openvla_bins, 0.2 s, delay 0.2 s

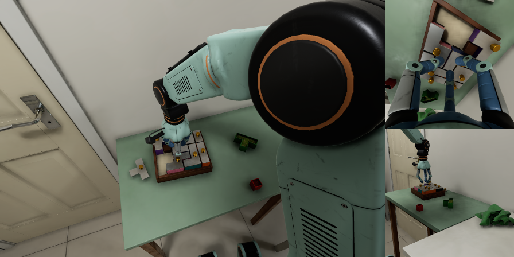R -54 64 649, -1 63 78, -16 -77 62, 27, tips 0 -21 146, 19 11 146, -18 11 146. Base. Camera 638, 0 -65 -76

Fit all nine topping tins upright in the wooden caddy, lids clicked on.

126 100 157 128 138 139 48 128 128 128 128 128 128 128 128 128 128 128 128
